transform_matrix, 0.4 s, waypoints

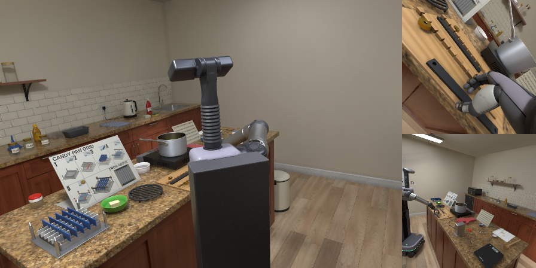R 620 -141 22, 0 1 -100, 73 68 1, 30, tips 12 18 105, 20 61 105, 5 60 105, -8 34 55. Base. Camera -841 248 657, 94 -22 -26, -25 -97 -8
matrix: -0.680 0.733 -0.001 0.620 0.733 0.680 0.009 -0.141 0.007 0.005 -1.000 0.022; gripper: 0.030; thumb: 0.012 0.018 0.105; index: 0.020 0.061 0.105; middle: 0.005 0.060 0.105; ring: -0.008 0.034 0.055
base: 0.000 0.000 0.000

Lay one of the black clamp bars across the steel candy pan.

matrix: -0.679 0.734 -0.004 0.620 0.734 0.679 0.008 -0.141 0.008 0.003 -1.000 0.021; gripper: 0.016; thumb: 0.012 0.026 0.105; index: 0.020 0.054 0.106; middle: 0.005 0.053 0.105
